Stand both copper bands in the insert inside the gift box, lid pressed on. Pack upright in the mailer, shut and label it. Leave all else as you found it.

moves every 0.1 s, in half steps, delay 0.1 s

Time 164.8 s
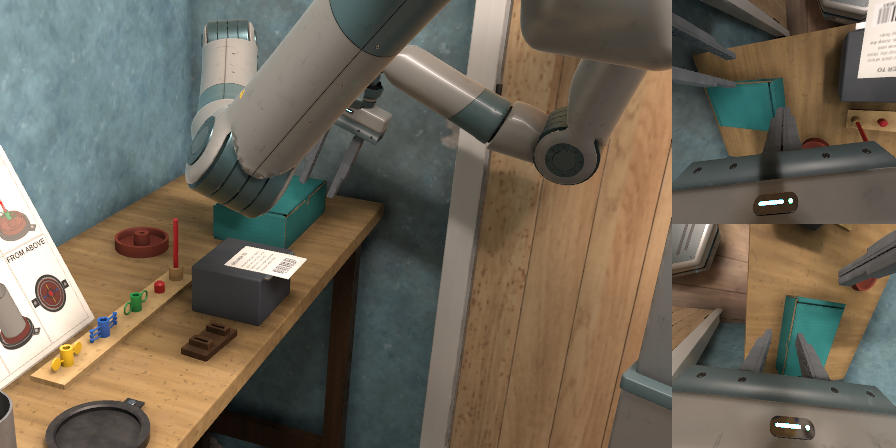C522 R500613582465593512411463528045e597578553 L470608562508594534475535409001e479562459

R558500372517504549500 L469458409
R560498373517504549500 L477468426
R561498374517504549500e671494355 L487478453
R560496376515504548500e663478356 L493488475
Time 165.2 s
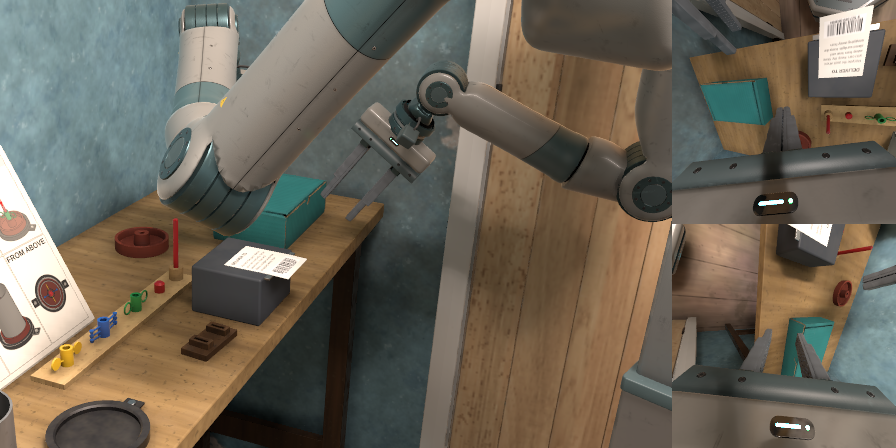C522 R509614562444580521424440526045e623584533 L465602548509594534475535410001e475562446

R554496391514502542500
R544496411510502534500
R528496444508502523500
hold
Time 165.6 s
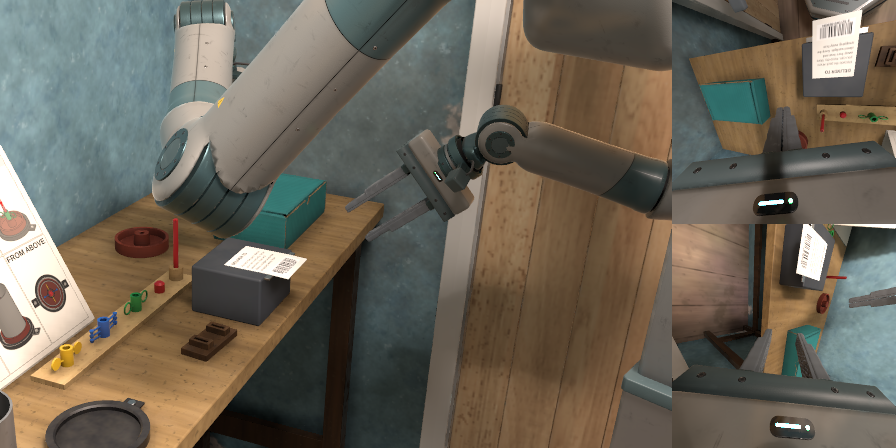C522 R517614546428564527440423522045e646580512 L465601546509594533475535409001e474562443

hold
hold
hold
hold
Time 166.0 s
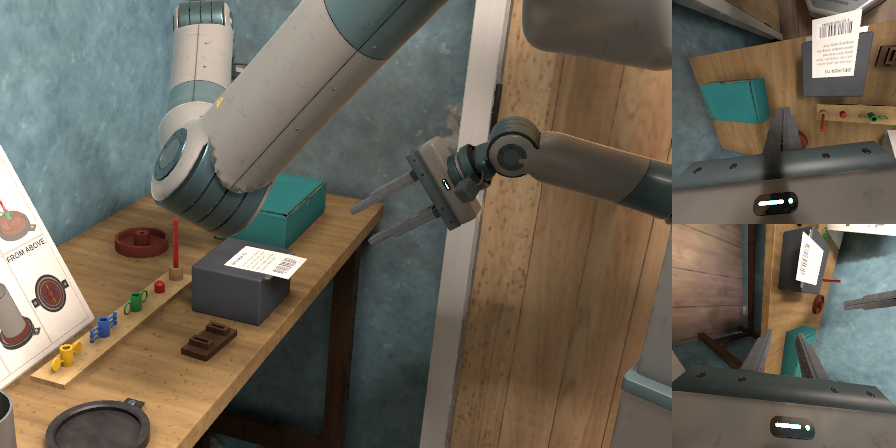C522 R518613544426561528443421521045e651578506 L464601546509594533475534409001e474562444

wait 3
L503500500
hold
hold
B499504501
B495515502
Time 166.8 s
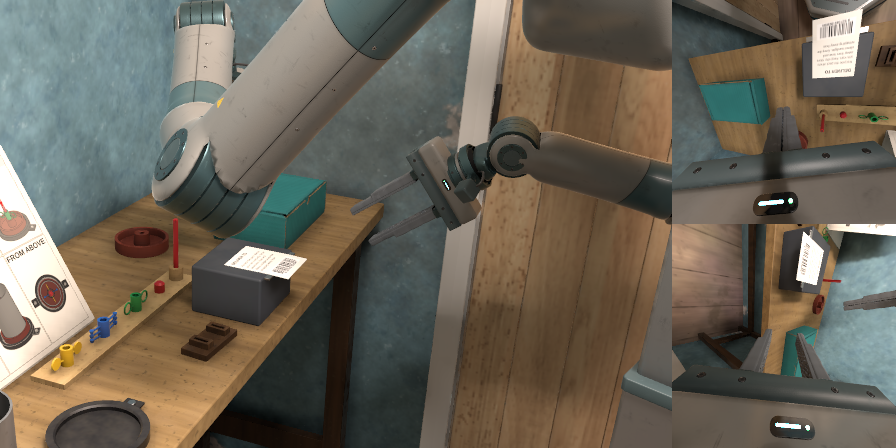C522 R518614543426561528443421522045e651578506 L465601546509594533475534409001e474562444

B490531504
B485544506
B483551508
B483551508
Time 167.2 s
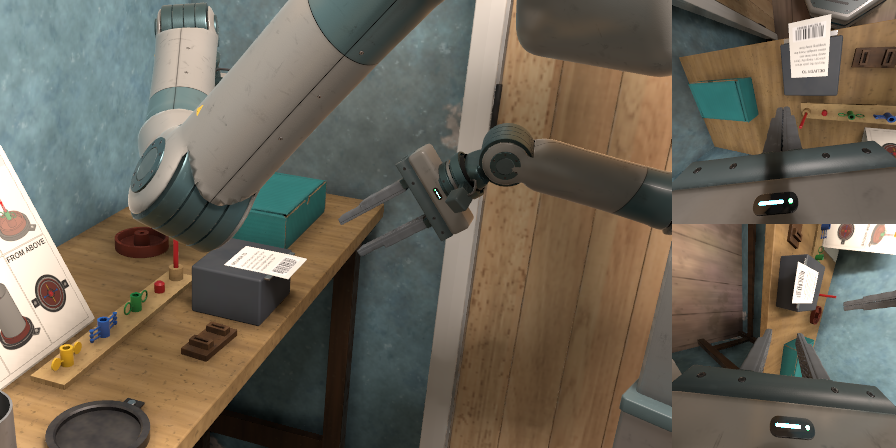C522 R512614530426561527442421521045e646578496 L459601532508594533477534409001e470562431

B486545506
R504502508 B490532504
R504502511 B495515502
hold
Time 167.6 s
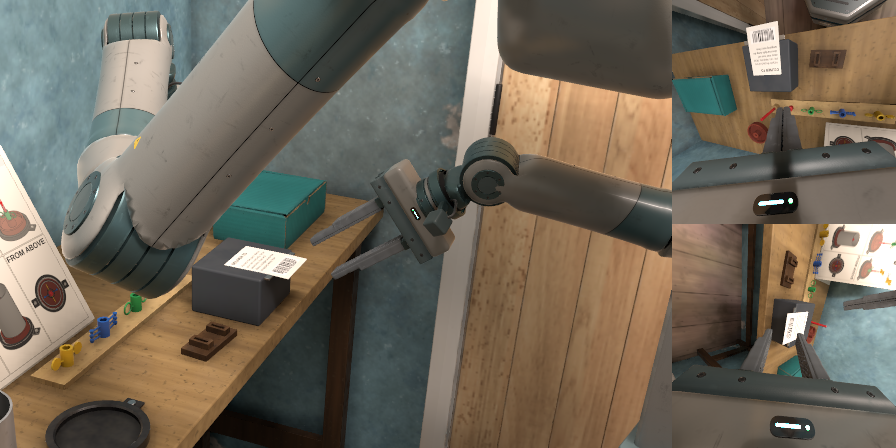C522 R503613510425561526442421519045e638578479 L450601511508594534478535409001e463562411

hold
hold
hold
hold
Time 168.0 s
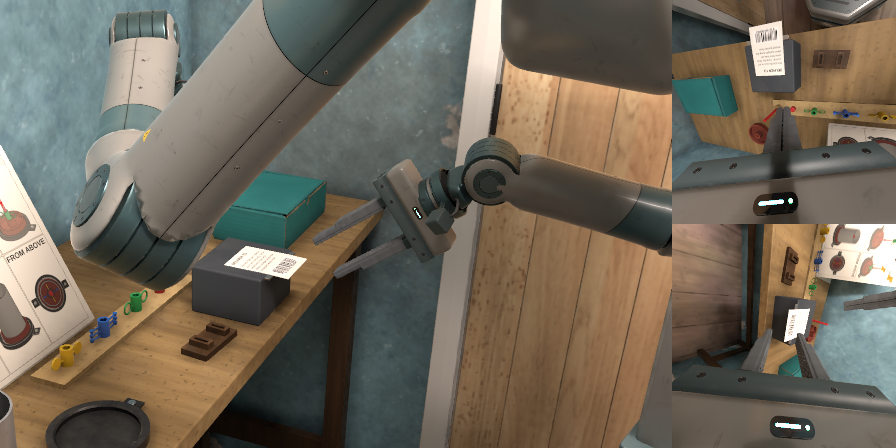C522 R504614513425561526442421520045e638578479 L451602514508594533478534409001e463562411

hold
hold
hold
hold
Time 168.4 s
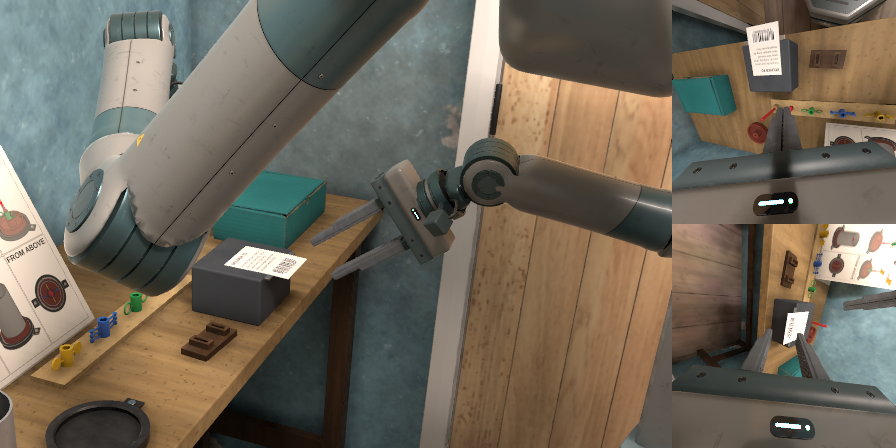C522 R503614511425561526442421520045e637578478 L450601512508594534478535409001e463562410

hold
hold
hold
R485508503
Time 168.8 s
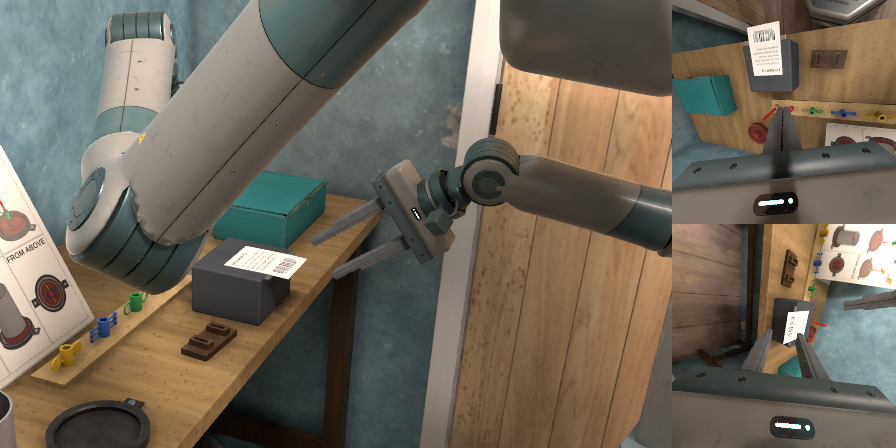C522 R504614512425561526442421520045e637578479 L451601512508594534478534409001e463562410

R467516510500498500500
R449520517
R441518521
R445514519
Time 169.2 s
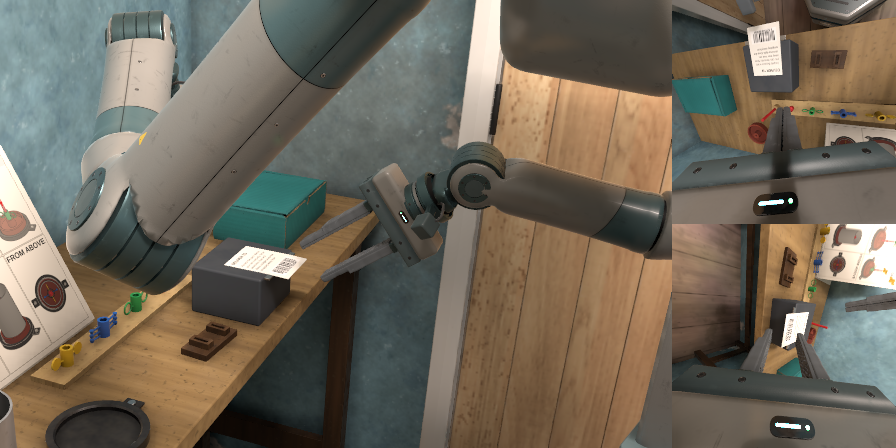C522 R498616513425561525442421519045e633580480 L451601512508594534478534409001e463562410

R452508516
R468502508
R484500505
hold
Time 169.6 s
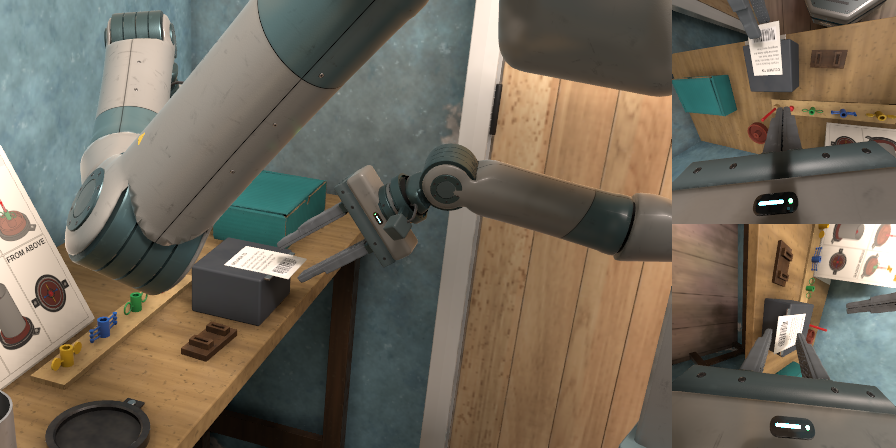C522 R491618516425561525442421519045e625582482 L450601513508594534478534409001e463562410

R500498500500500500495
hold
R503498500500500500495
hold
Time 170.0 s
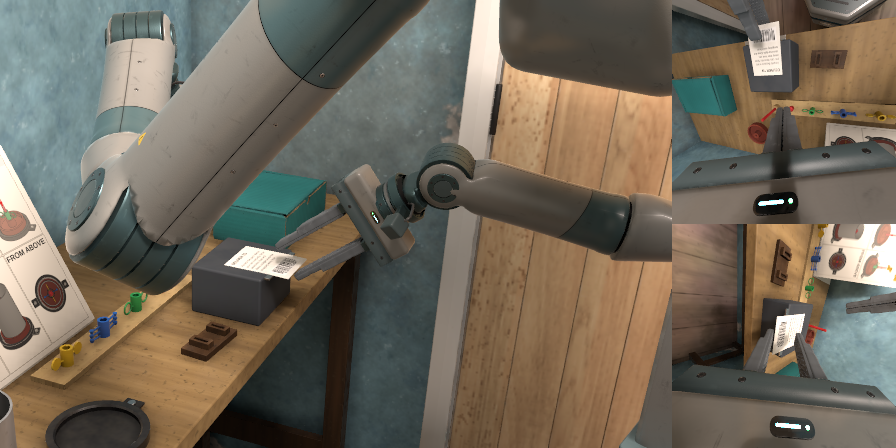C522 R491618516425561525442421519035e624582482 L451601512508594534478534409001e463562410

R503498500500500500495
hold
R500498500500500500495
hold
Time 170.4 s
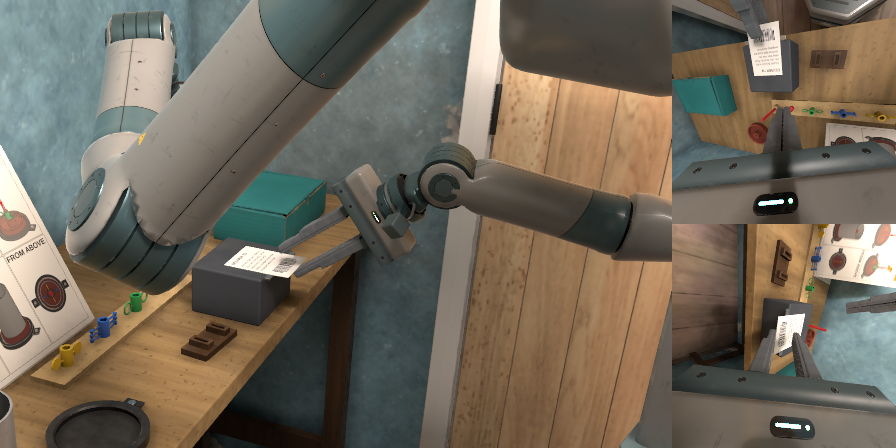C522 R491618516425562525441421520026e624582482 L451601512508594534478534409001e463562410

R499500502500500500495
R501500498
R501498498500500500495e500500510
Re501500508
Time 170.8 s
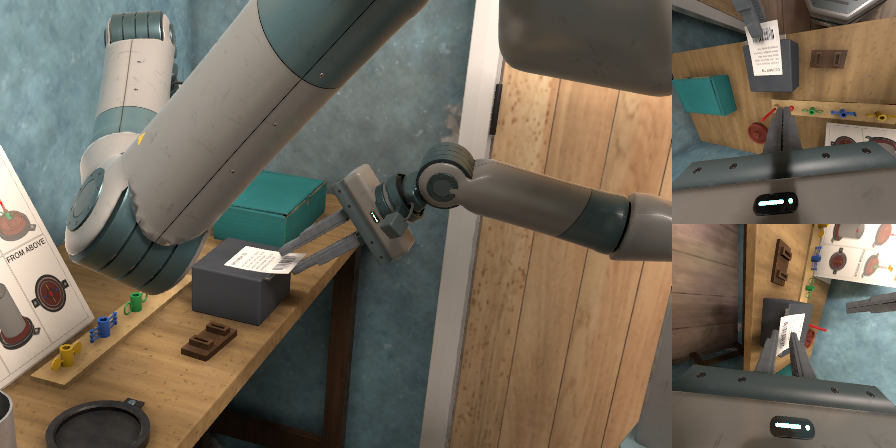C522 R490618516425562525441421519015e624582482 L450601513508594534478534409001e463562410

R503498500500500500495
hold
R503500500500500500497
R501498498
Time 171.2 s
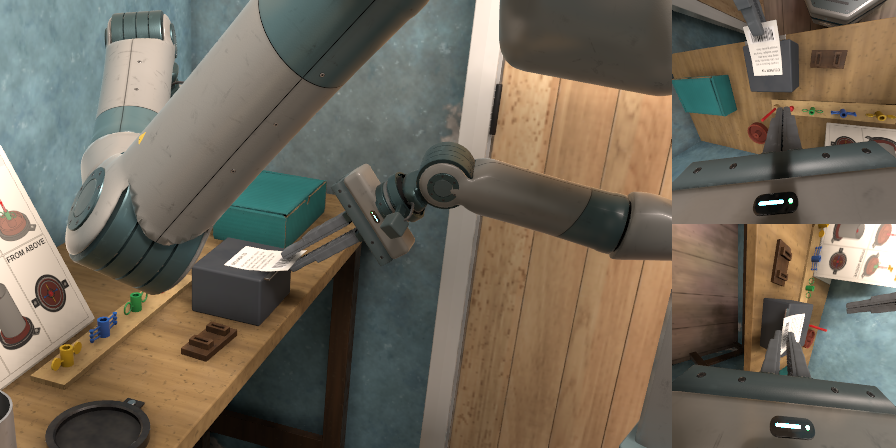C522 R491618516425562525441421520005e624582483 L451601512508594534478534409001e463562410

R501498498500500500497
hold
R507502498500500500500
hold
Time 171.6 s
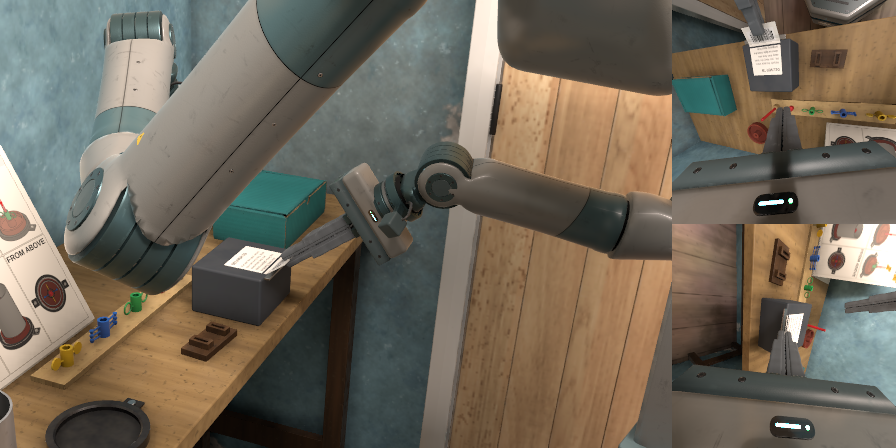C522 R490617516425561525442421519000e624582483 L450602513508594534478534409001e463562410

hold
hold
R507484498
R504464498
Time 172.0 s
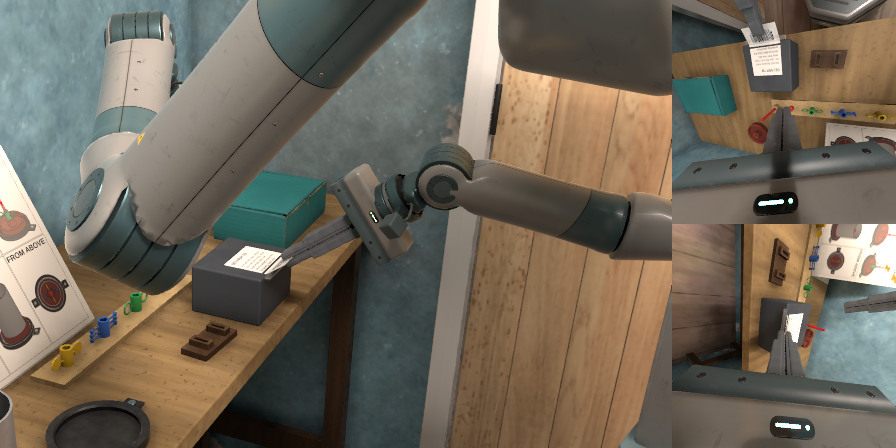C522 R490617516424560525443420519000e624582483 L450602512508594534478534409001e463562410

R501442498
R496428502
R495428514e477506523
R495434529
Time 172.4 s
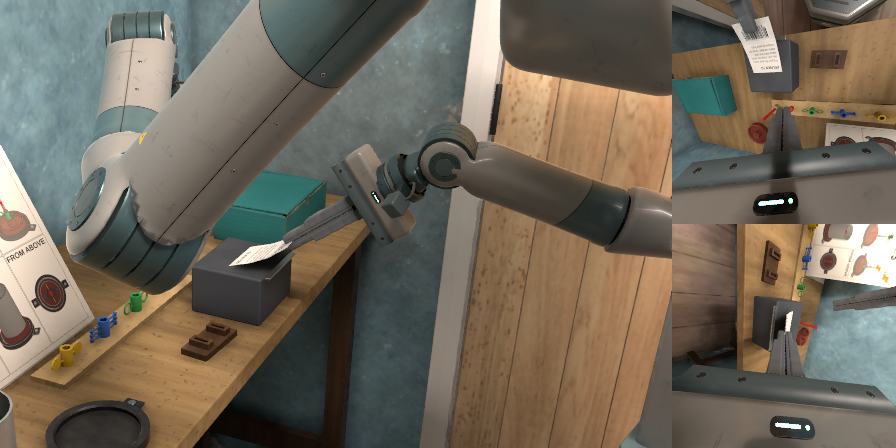C522 R490609516425561525442421519000e623582483 L451601512508594534478534409001e463562410

R494444564
R494454594
R491460620500498503500
R490470631e485494627
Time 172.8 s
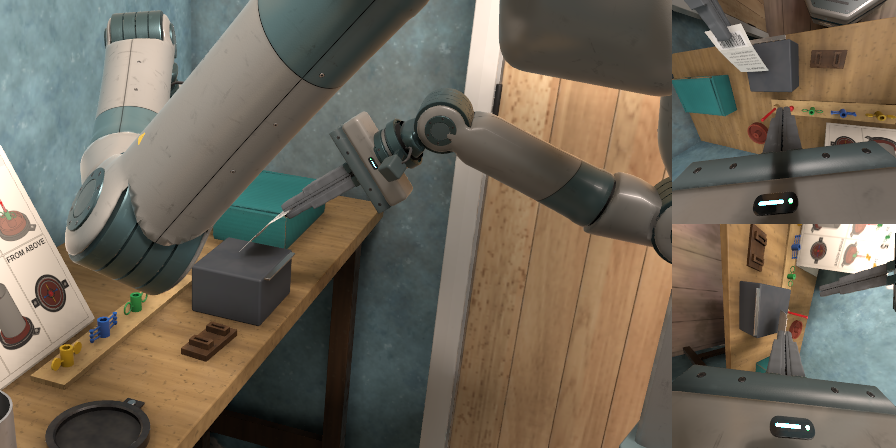C522 R489601526425561525442421519000e620583491 L451601512508594534478535409001e463562410

R489478635502498504500e489486630
R488484637e489480625
R488488637e490476618
R488492640500500503500e491472614
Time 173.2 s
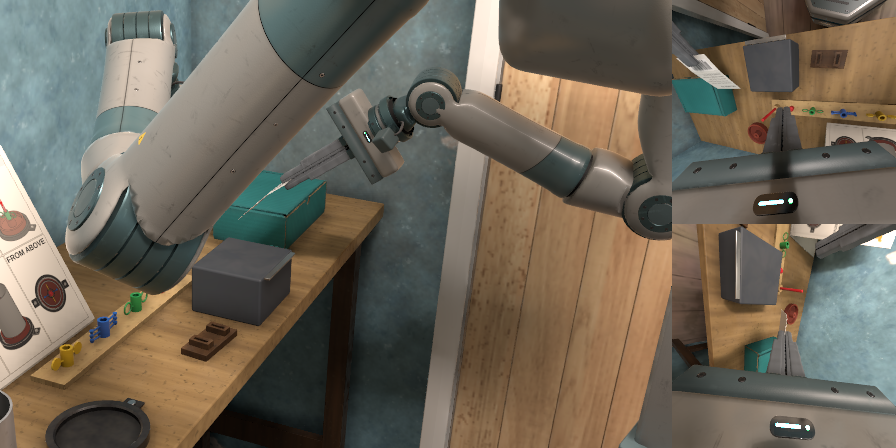C522 R486598547424560525443420518000e618582511 L451601513508594534478534409001e463562410

R490496638500500503500e490468608
R488498640e490466605
R490502638500500503500
R490506638
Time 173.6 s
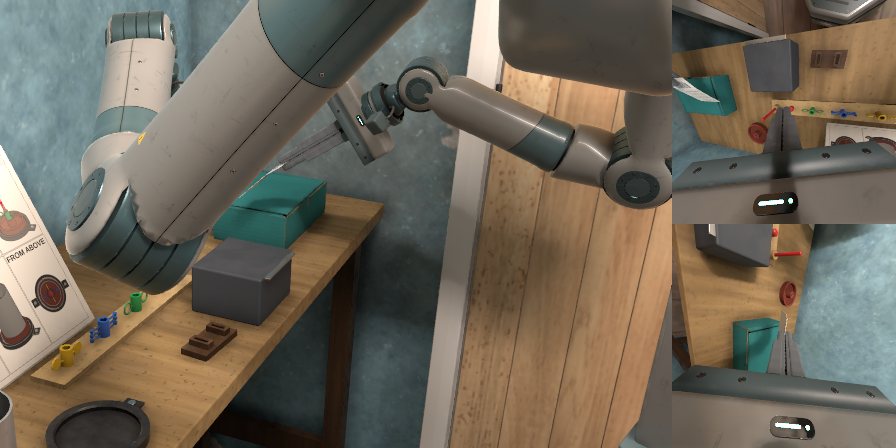C522 R484597569423559524444419518000e616577528 L451601513508594534478534409001e463562410

R489512635502500504500
R489516630
R492518612
R495514589502500501500
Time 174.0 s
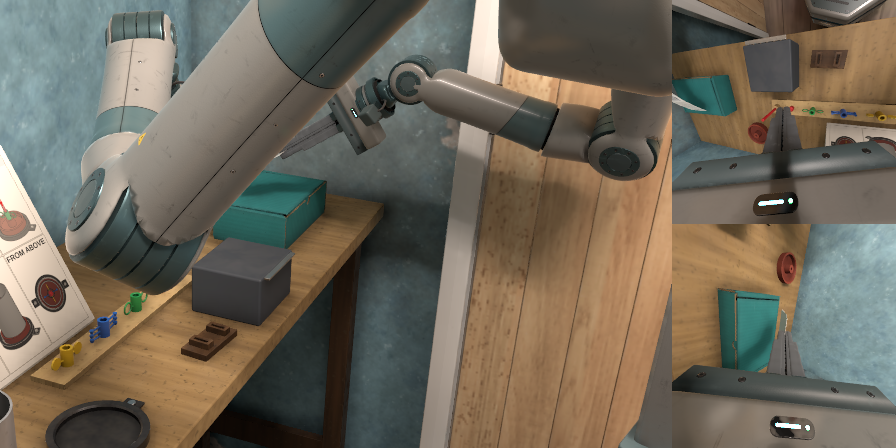C522 R482600590422558524445418518000e614571542 L451601513508594534478534409001e463562410

R499510554
R499504527
hold
hold
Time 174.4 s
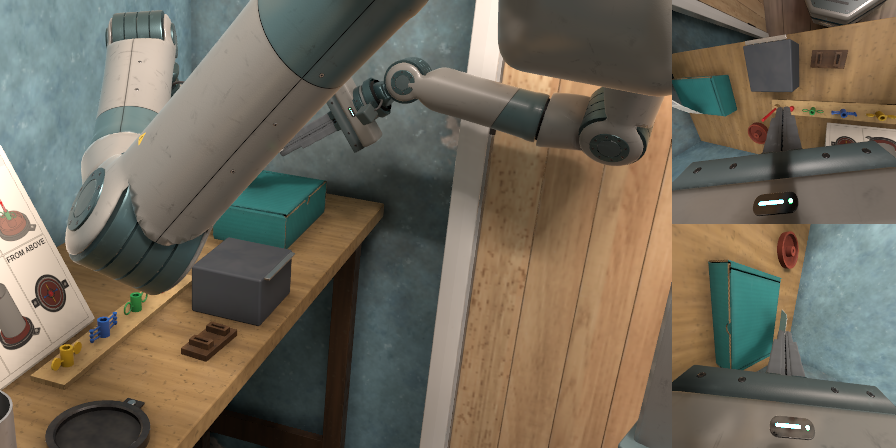C522 R481602600422557525445418517000e612568548 L451601513508594533478534409001e463562410

hold
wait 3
R499496494
hold
hold
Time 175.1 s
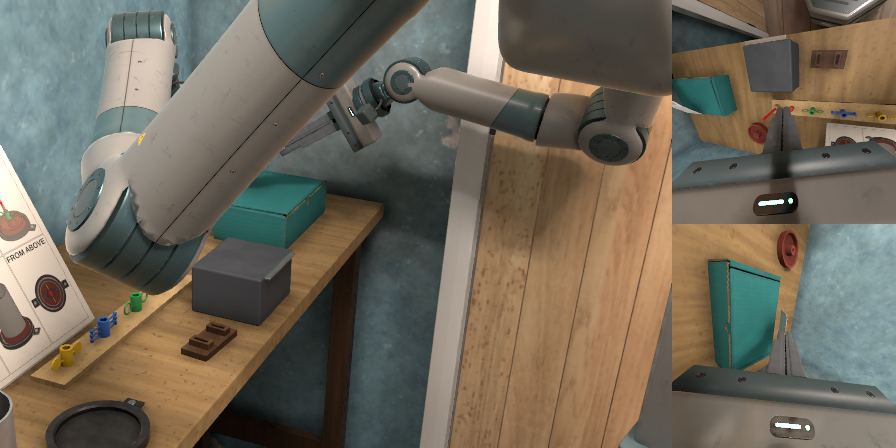C522 R481602600422557525445418517000e612568548 L451601513508594533478534409001e463562410

hold
R501498498
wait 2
R502512497
R504524498
R505538496
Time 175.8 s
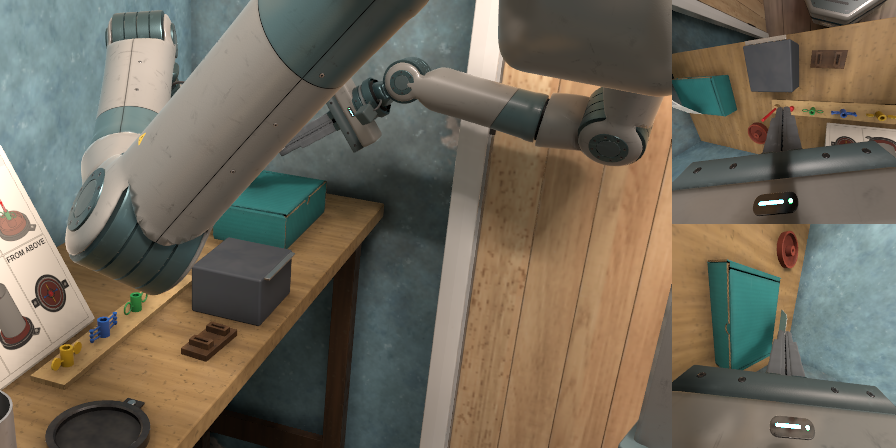C522 R481602599422557525445418517000e612568548 L451601513508594533478534409001e463562410

R508544496
R512544494
R516542492
R519538492
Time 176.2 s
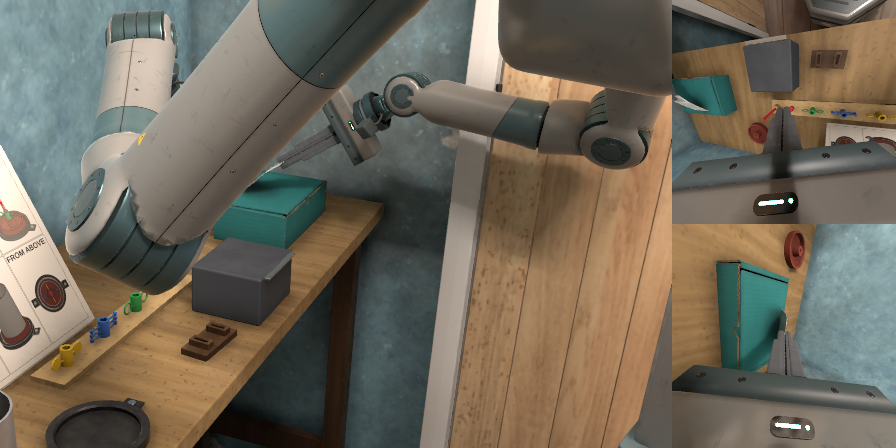C522 R482608599422557525445418517000e612569547 L451601513508594533478534409001e463562410

R519538492e510502493
R519538492e509500495
R515536494e505500496
R510530493e502502497
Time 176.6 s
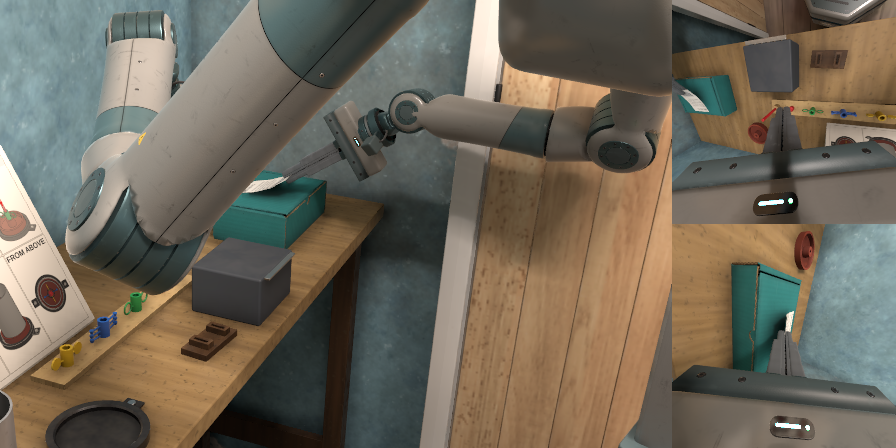C522 R485615598422557525445418517000e614569545 L451601513508594534478534409001e463562410

R506522495500500497508e497502500
R502510497495500486500e479496511
R498500499490500470508e458488526
R494496501486500459500
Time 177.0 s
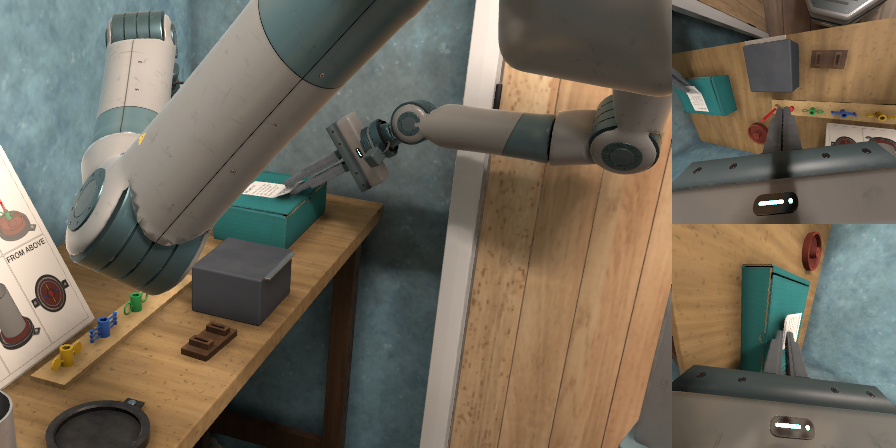C522 R486619598423559524444419518006e615569545 L451601513508594533478534409001e463562410

R492494501484500452508
R492494501485502451500
R492494501485500451507
R493496502485500451500
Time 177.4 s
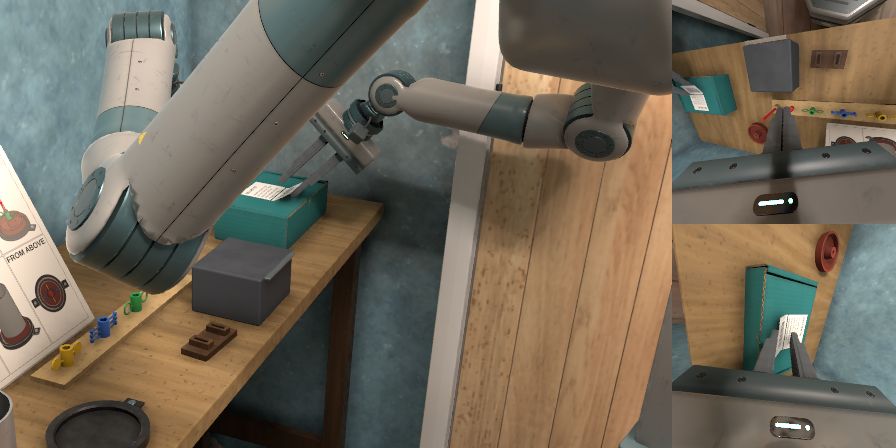C522 R485619598438576519427435523022e604566551 L451602513508594533478534409001e463562410

R493496502483500449507
R493498502483500449500
R493500500483500449508
R493502500483500449500
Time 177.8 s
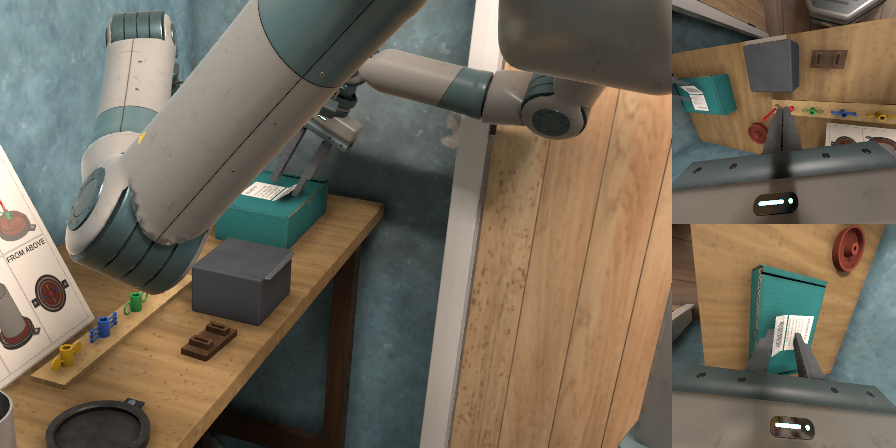C522 R484619599458590513414456527036e588560558 L451601513508594533478534409001e463562410

R493504500485500451500
R497504500485500451500
R500506497485500451500
R505506496487500452500
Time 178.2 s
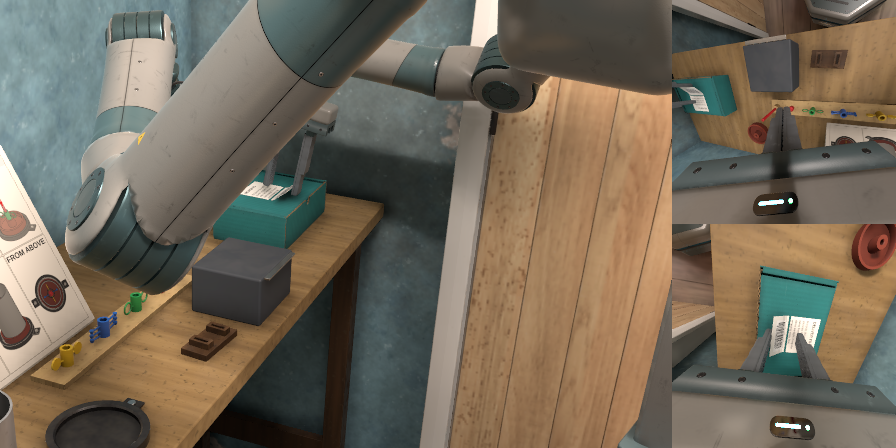C522 R482620599487599504406487530044e569551561 L451601513508594533478534409001e463562410

R506506495487500455500
R508502496490500464500
R506498495
R509496495497500490512
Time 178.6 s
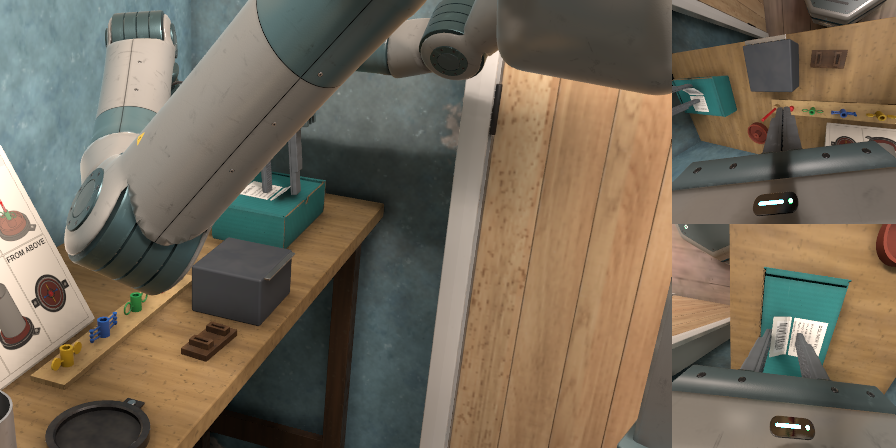C522 R482622599512599496405512530044e548539560 L451601513508594533478534409001e463562410

R513498493
R518498493500500500512
R519500495
R519500492500500500507
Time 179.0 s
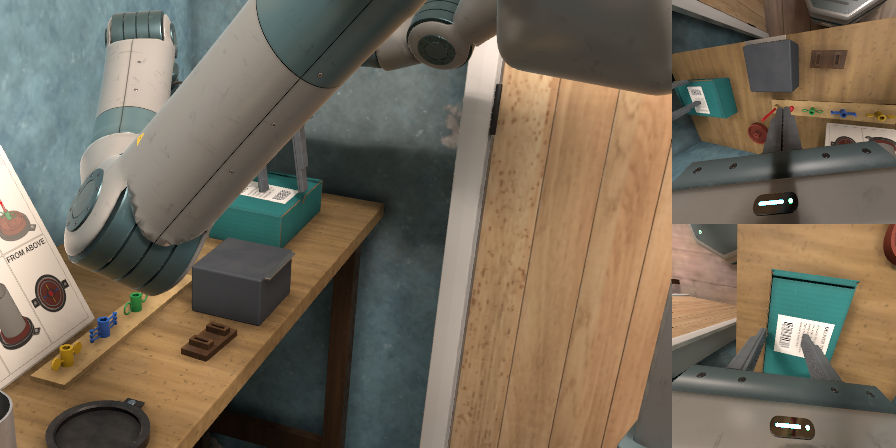C522 R483621599516599495406517530067e545537559 L451601512508594534478534409001e463562410

R518500493
R515496494
R511490496500500500500
R498484499502500504495
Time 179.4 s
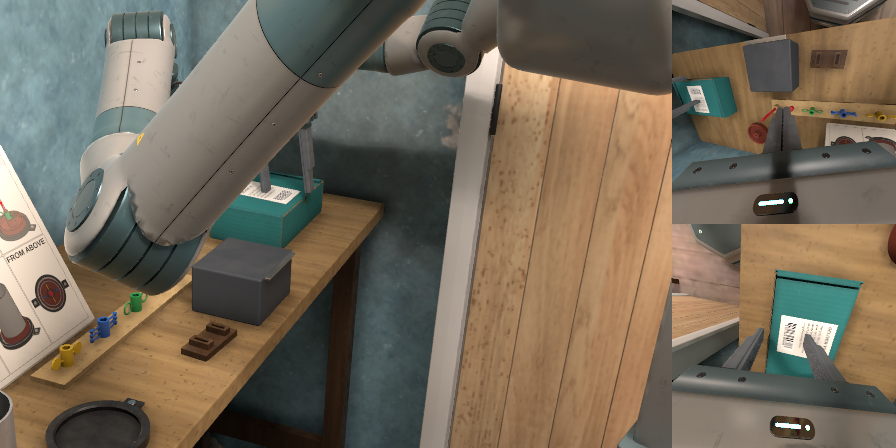C522 R486621598516599495406516530074e549540560 L450602512508594534478534409001e463562410

R479480504502500507500
R464484510504500511497
R456494512503500512500
R459504511504500511500
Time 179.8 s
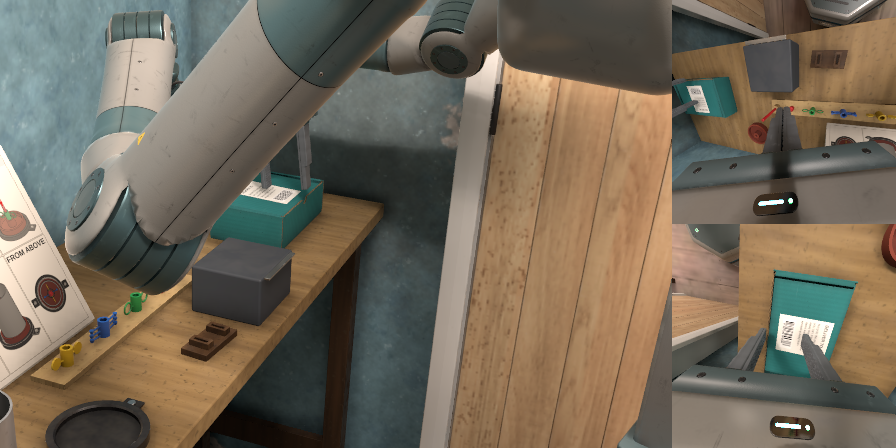C522 R484619599513599496406513530066e549540561 L451601513508594534478534409001e463562410

R472510506
R486514505
R496514502
R501512498
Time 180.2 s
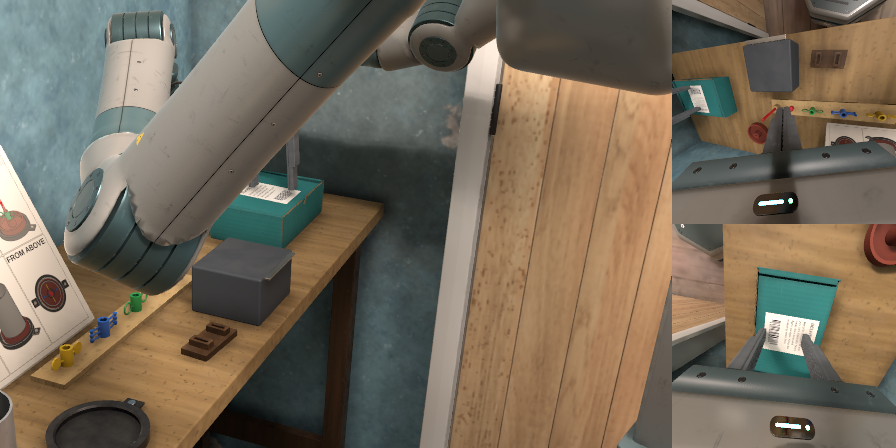C522 R478620600509600497405509530066e545538559 L450601513508594534478534409001e463562410

hold
R502502497501500506500
R502500497505500514500
R502500497506500522500
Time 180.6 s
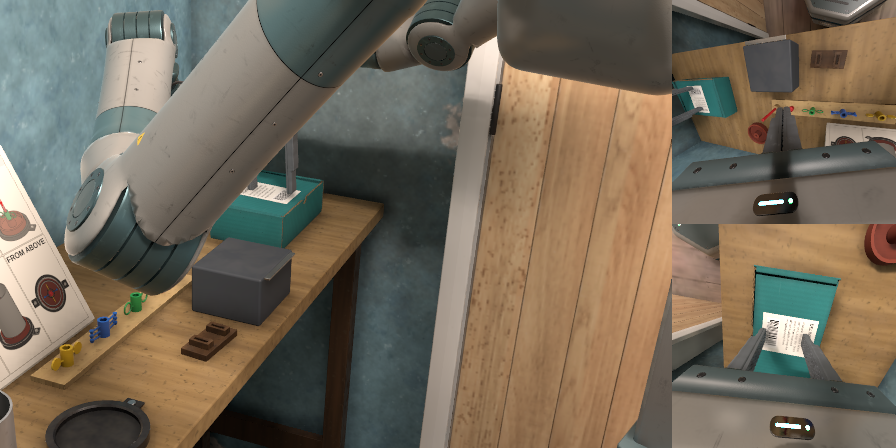C522 R478622600508600498405508530066e545538559 L451601512508594534478534409001e463562410

R504504498509500527500e583552510
R506502499508500526500
hold
hold
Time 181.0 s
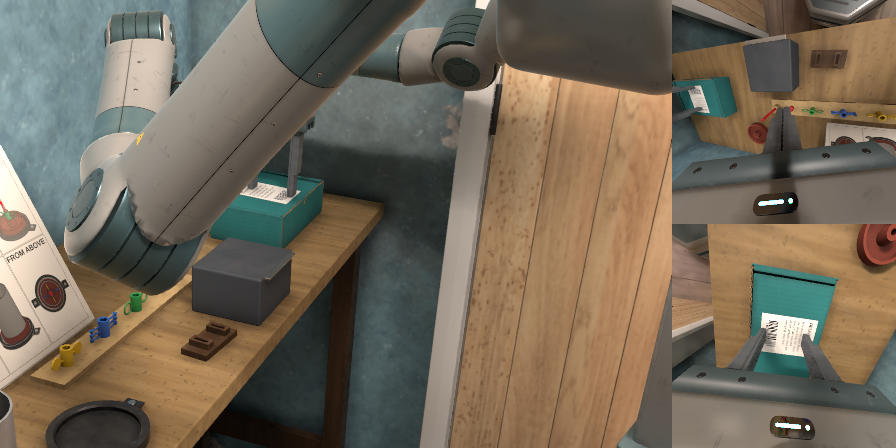C522 R478623601495600502405495530066e557546560 L451601513508594534478534409001e463562410

hold
R500500497
hold
hold
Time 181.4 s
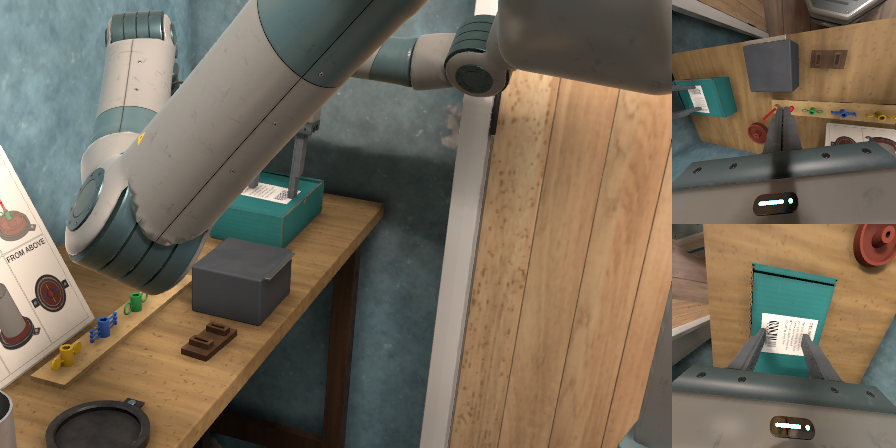C522 R478622601492600503405491530066e560547561 L451601512508594534478534409001e463562410

R501472496
R502440497
R512400494
R524378491
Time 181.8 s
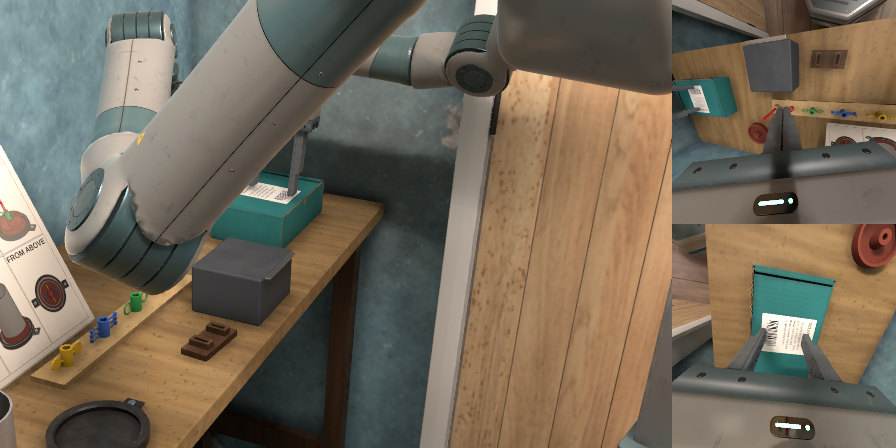C522 R478620600492600503405491530066e561547561 L451602513508594533478534409001e463562410

R531380489
R530398488
R522434491
R512464494
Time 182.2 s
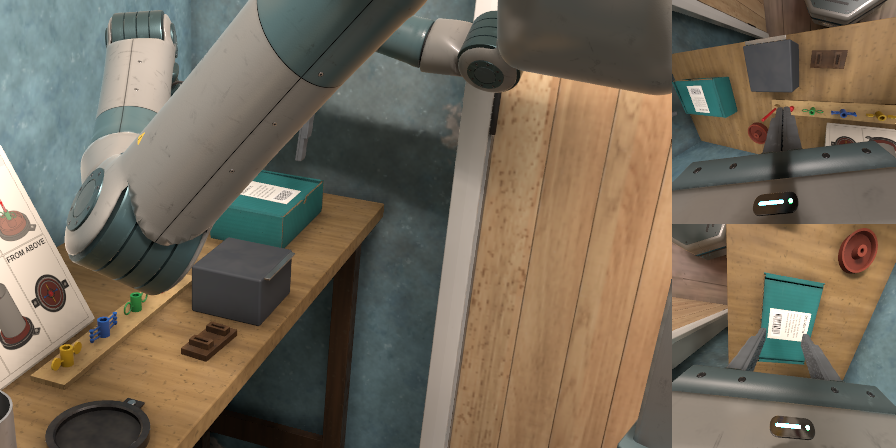C522 R482602599491600503405490530066e566546566 L451601513508594534478534409001e463562410

hold
hold
hold
hold
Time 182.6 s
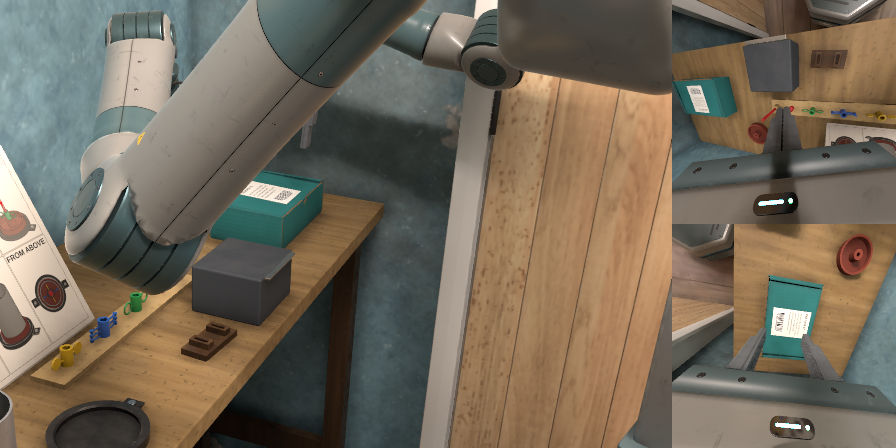C522 R483598599491600503405491530066e567545567 L451602513508594533478534409001e463562410

R501498498
L501498498500500500540
L501498498500500500540
L501498498500500500540
L501498498500500500524
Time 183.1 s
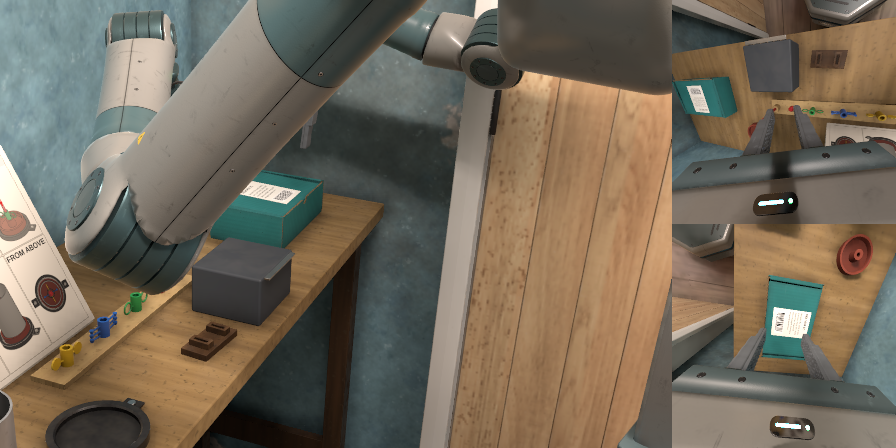C522 R483598599491600503405491530066e567545567 L451601513508594533478534409040e463562410

hold
hold
hold
hold
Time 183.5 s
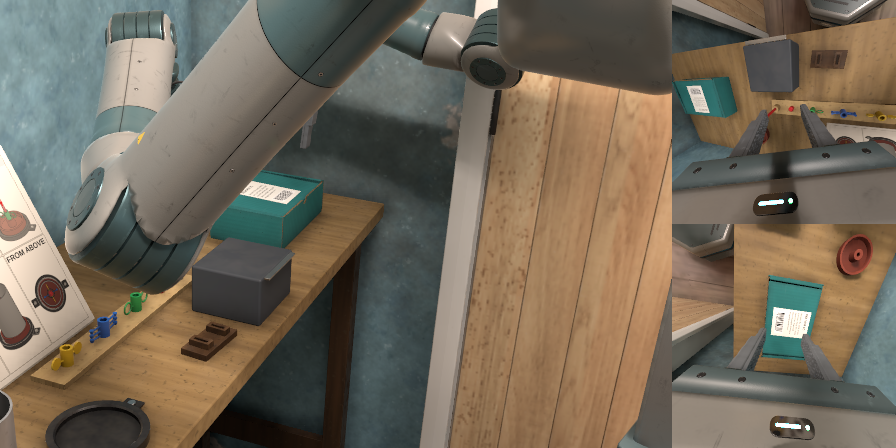C522 R483598599491600503405491530066e567545567 L451601513508594533478534409060e463562410

hold
hold
hold
hold
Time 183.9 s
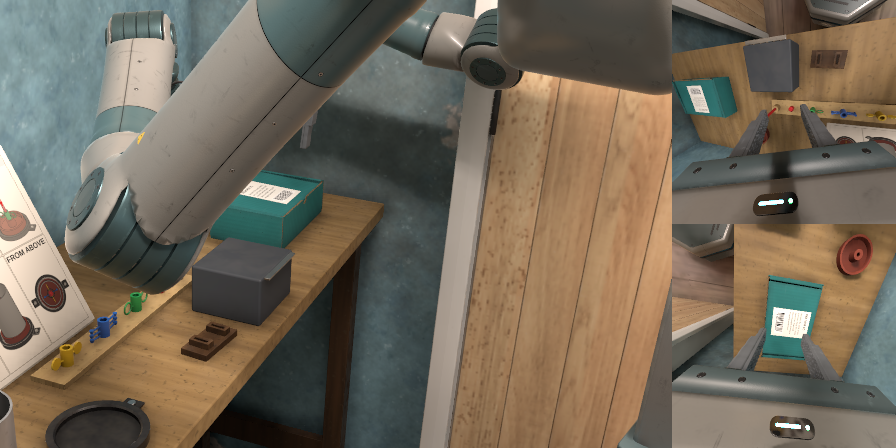C522 R483598599491600503405491530066e567545567 L451601513508594533478534409060e463562410

done
